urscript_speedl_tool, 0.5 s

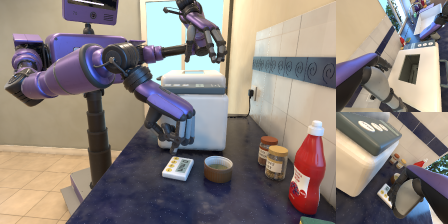R 13 301 626, 0 100 0, 99 0 -13, 0, tips 37 77 140, 30 83 218, 11 77 130, -17 70 115, -39 68 105. L 169 12 1096, 0 100 0, -61 0 79, 168, tips 26 19 216, 37 -182 218, 7 -183 219, -22 -184 213, -49 -181 180. Camera 371, 0 26 96, 100 1 0

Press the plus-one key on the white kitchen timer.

speedl(in_tool([0.000, 0.001, 0.055, 0.00, 0.00, 0.00]), a=5) # right
rq_move(255) # right
set_thumb([0.000, 0.000, 0.000]) # right
set_index([0.000, 0.000, 0.000]) # right
set_middle([0.000, 0.000, 0.000]) # right
set_ring([0.000, 0.000, 0.000]) # right
set_little([0.000, 0.000, 0.000]) # right
speedl(in_tool([0.000, 0.000, 0.000, 0.00, 0.00, 0.00]), a=5) # left
rq_move(0) # left
set_thumb([0.000, 0.000, 0.000]) # left
set_index([0.000, 0.000, 0.000]) # left
set_middle([0.000, 0.000, 0.000]) # left
set_ring([0.000, 0.000, 0.000]) # left
set_little([0.000, 0.000, 0.000]) # left
